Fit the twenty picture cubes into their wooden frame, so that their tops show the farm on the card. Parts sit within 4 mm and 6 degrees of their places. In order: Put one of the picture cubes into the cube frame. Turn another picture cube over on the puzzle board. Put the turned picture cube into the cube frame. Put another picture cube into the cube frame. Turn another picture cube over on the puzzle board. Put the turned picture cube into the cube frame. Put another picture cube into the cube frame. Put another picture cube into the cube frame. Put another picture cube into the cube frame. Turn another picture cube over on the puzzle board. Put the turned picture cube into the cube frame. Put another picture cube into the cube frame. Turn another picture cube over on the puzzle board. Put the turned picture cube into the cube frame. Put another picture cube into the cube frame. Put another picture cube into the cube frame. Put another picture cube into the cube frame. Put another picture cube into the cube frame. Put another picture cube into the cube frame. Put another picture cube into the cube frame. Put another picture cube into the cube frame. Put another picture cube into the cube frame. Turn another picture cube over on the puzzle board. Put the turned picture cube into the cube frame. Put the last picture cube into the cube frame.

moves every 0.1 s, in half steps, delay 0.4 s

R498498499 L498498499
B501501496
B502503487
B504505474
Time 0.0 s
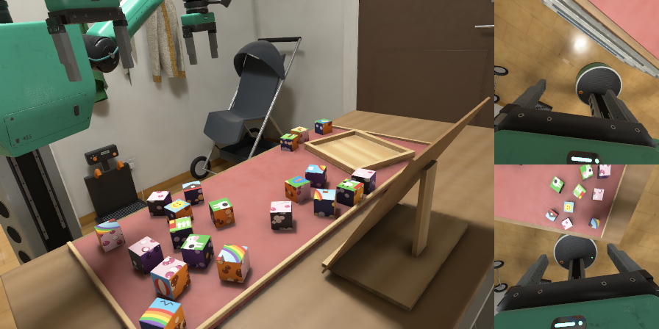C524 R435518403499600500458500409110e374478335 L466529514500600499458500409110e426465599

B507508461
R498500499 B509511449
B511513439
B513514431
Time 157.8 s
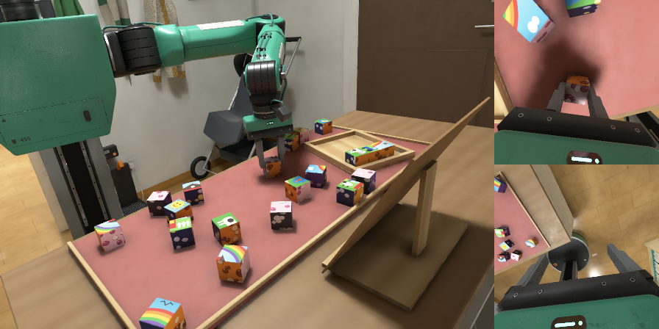C524 R376518345500600500412500453110e285485346 L507590445501600499403500478039e515517536

L499440502
L499434502
L499448498489500497500
L500468494474500495500
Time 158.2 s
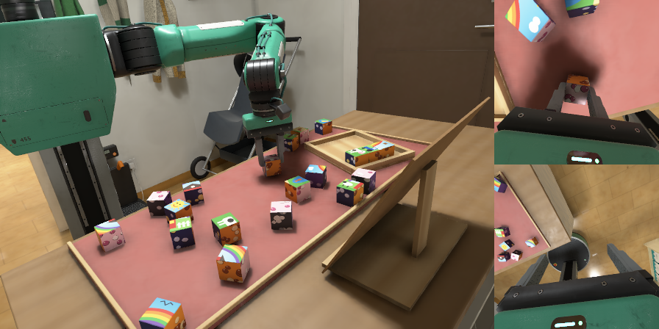C524 R376518345500600500412500453110e286485346 L507586445501600499403500478039e515517537

L501486489452500490500e454532581
L502494485432500486500
L500494485419500483500
L501492487421502482500e398552613
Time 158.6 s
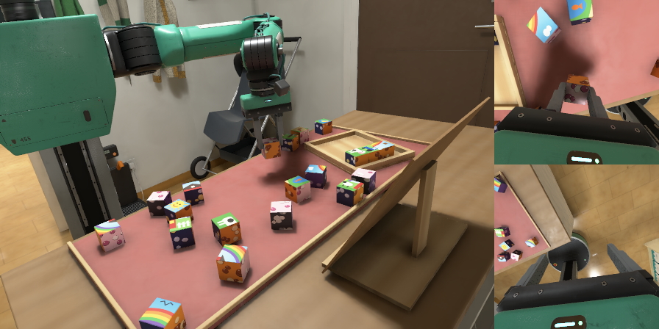C524 R376518345500600500412500453110e286485346 L508575444503599487403500478039e512517542

L499490490436500486500e416544579
L498498492458500491500e444532546
L499528496478500496500e474516520
L498558499491500498509e496508501
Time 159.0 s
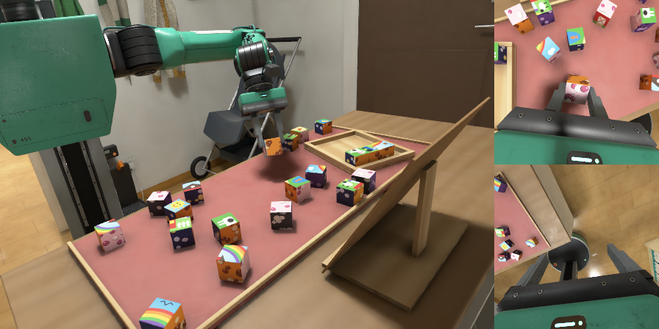C524 R376518346500600500412500453110e286485346 L509575442514581443403500477039e495527565

L499564502e507500494
L497552505e512490491
L494536514e506480498
L492524523e492484510
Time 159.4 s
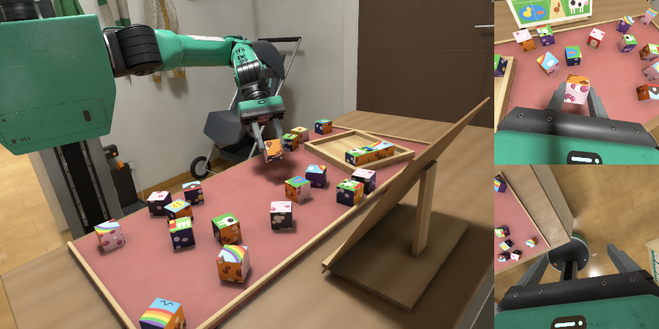C524 R376518345500600500412500453110e286485346 L509582440517568428403500477039e488532571

L491520529e485490512
L493524527502500501512e487498512
L496516516
hold
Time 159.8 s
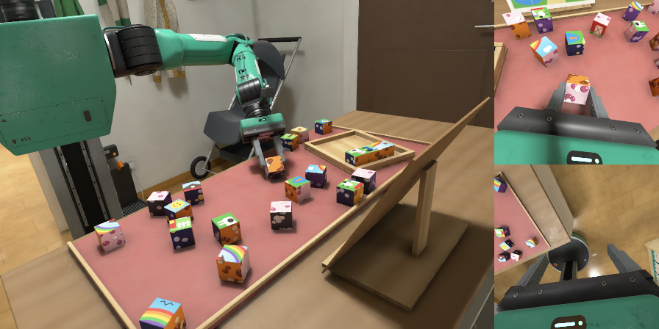C524 R376518345500600500412500453110e286485346 L508589443517567428403500477040e488529571

hold
L498498501502500499500
L498496501513500503500
L500494500528500505500
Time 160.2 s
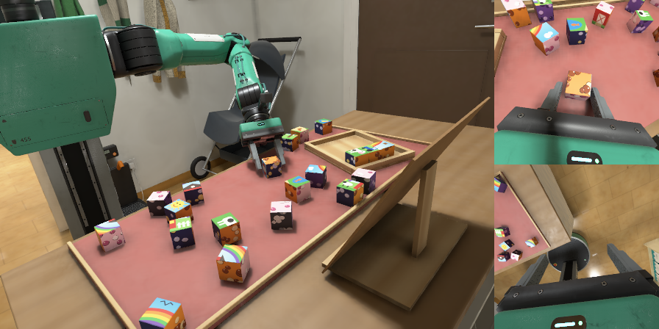C524 R376518345500600500412500453110e286485346 L508592446517568429403500477052e485529573

L501494498551500511500
L501494496568500514500
L501492496577500516500
L501488496576500514500
